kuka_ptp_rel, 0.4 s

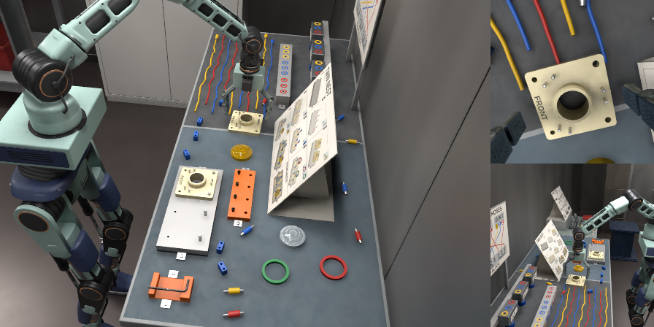R joints -52 60 -30 78 33 52 107, 520 330 45, -1 -1 -100, 100 -6 0, 127. Torso joints 451. Base. Camera 589 -889 1001, -4 71 -70, 99 9 4

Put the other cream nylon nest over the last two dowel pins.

PTP_REL {A1 0.36, A2 0.95, A3 0.34, A4 -0.02, A5 0.44, A6 -0.86, A7 0.06}
